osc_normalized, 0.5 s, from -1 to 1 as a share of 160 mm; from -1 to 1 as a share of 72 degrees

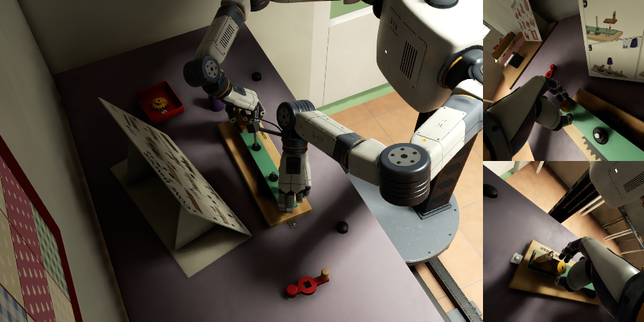R 524 -119 79, 8 13 -99, -98 20 -5, 35, tips 15 22 124, 23 71 125, 6 72 125, -10 41 66, -21 39 60. L 525 156 69, 0 0 -100, -47 -88 0, 35, tips 15 -22 124, 24 -72 125, 6 -72 125, -10 -40 66, -21 -39 59. Base. Camera 866 853 1252, -19 -57 -80, -92 39 -6

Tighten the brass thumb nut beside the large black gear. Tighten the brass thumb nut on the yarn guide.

[0.000, 0.000, 0.000, 0.000, 0.000, 0.000, 0.49, 0.002, 0.035, 0.000, 0.000, -0.025, 0.000, 0.000, -0.041, 0.000, 0.000, 0.000, 0.000, 0.000, 0.000, 0.000, 0.002, 0.002, 0.001, 0.000, 0.000, 0.000, 0.51, 0.000, -0.036, 0.000, -0.001, 0.043, 0.003, 0.002, 0.044, 0.000, 0.000, 0.000, 0.000, 0.000, 0.000, 0.000, 0.000, 0.000, 0.000]
